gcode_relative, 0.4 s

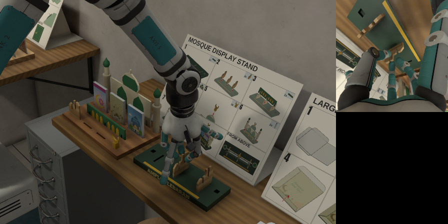R 579 -100 77, 12 2 -99, -5 100 2, 19, tips 0 -17 146, 112 -36 130, 11 14 147, -10 14 147, -111 -36 131. Base. Camera -108 -725 811, 59 59 -54, 73 -69 4

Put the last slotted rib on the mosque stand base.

G91 G1 X-25.7 Y40.3 Z38.3 A-0.1 B0.0 C-10.4 S19.1
